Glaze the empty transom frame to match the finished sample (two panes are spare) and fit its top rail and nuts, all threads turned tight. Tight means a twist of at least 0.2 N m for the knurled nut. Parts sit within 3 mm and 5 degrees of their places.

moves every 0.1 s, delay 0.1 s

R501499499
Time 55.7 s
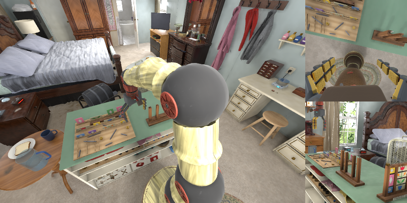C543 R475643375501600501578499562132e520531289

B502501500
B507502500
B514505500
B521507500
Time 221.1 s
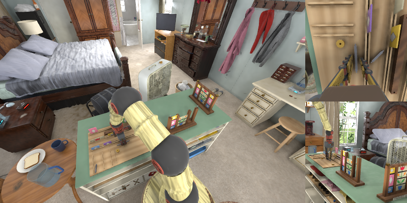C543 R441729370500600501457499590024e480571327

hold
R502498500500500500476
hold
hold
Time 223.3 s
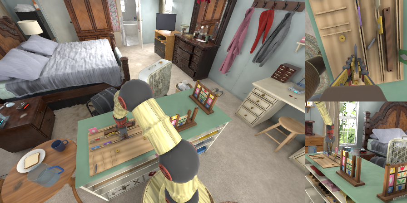C543 R450710373499600501478499598008e492558320

R548471515499534500500
R549472516500535500500
R550473516500535500500
R549472516500535500500
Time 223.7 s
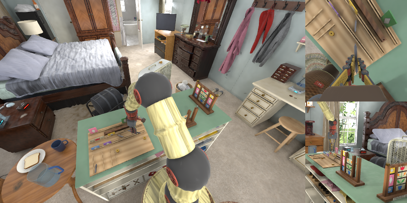C543 R469698379497600501527500596008e505550316

R549472516500535500500
R549472515501534499500
R549473515501534499500
R549472516500535499500
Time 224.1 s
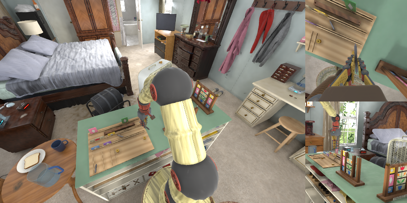C543 R489686386497600503570500571008e516544311

R549472516500535499500
R549473516501535499500
R549473516501535499500
R549474516501536499500
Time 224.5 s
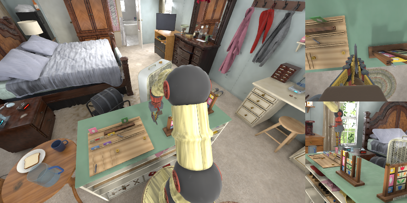C543 R510675393498600505596500528008e524541307

R550477516501536499500
R552483516501537499500
R553488517501538499500
R553494517501538498500
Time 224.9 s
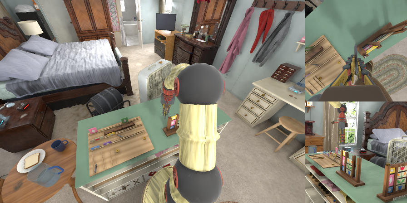C543 R531666399501600506597501476008e530539307

R553501517501538498500
R551507516501537498500
R547512515501534498500
R539514512501528498500
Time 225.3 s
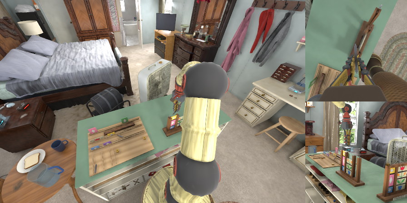C543 R553666407505600505570500429008e536542314

R531514508501522498500
R520510505501515499500
R511506502501508499500
R505503500500504499500
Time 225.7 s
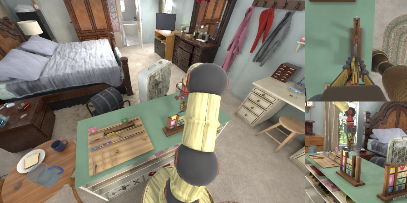C543 R566672411508600504543500410008e541546321

hold
hold
hold
hold
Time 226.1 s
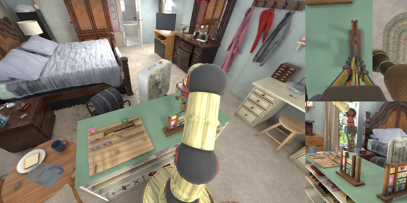C543 R567673411509600504540500408008e541547322

hold
R499498497
hold
hold
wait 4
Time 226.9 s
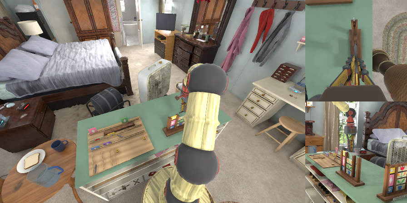C543 R567673411509600504540500408008e541547322

hold
R499504498
R499509499
R499510499
R500506499
R499503498
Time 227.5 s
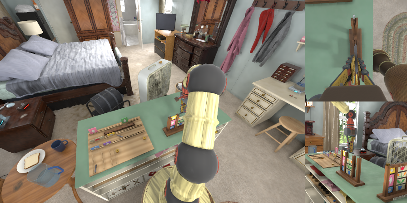C543 R567677411508600503540500408008e542548323

R498500497501500501500
R499499498500500503500
R500500499498500505500
R500502499497499505500
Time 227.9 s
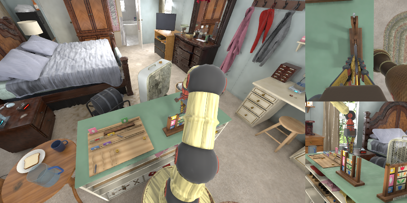C543 R567678411507600504540501408008e542549324

R500504499498499504500
R500507499
R500512499
R500515499
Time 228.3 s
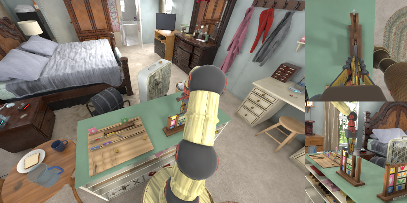C543 R567681411501600500540500408008e544551327

R500516499
R500515499
R500511499
R500505499
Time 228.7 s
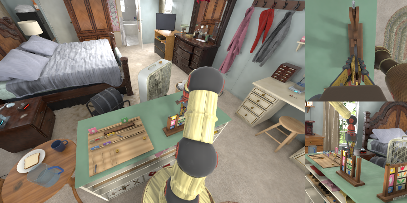C543 R567688411501600500540500408008e545554330

hold
hold
R500498498500500501516
hold
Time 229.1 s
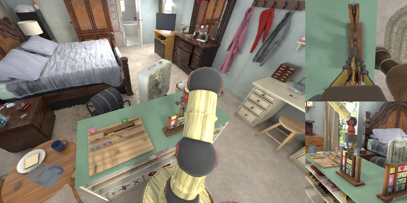C543 R567690411501600500540500408008e545554331

hold
hold
hold
hold
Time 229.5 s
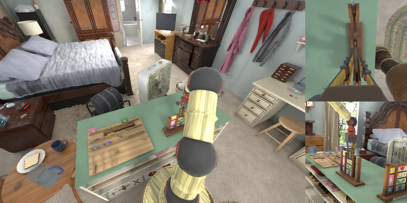C543 R567690411500600500540500408022e546554331

hold
hold
R500493499
R500487499
R500477499
